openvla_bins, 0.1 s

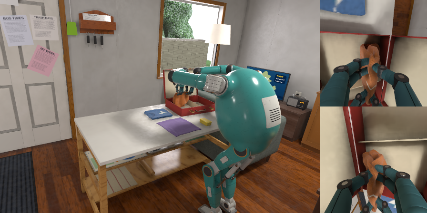R 259 -133 1939, -30 76 58, 42 65 -63, 1, tips 0 -8 145, 12 10 146, -12 9 146. L 166 -128 1896, -17 74 65, -42 -65 63, 3, tips 0 5 144, 12 -16 146, -12 -15 145. Base. Camera 684, 6 -94 -34

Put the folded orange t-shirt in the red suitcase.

128 130 127 127 128 128 0 128 128 128 128 128 128 128 128 128 129 130 127 128 127 128 1 128 128 128 128 128 128 128 128 128 128 128 128
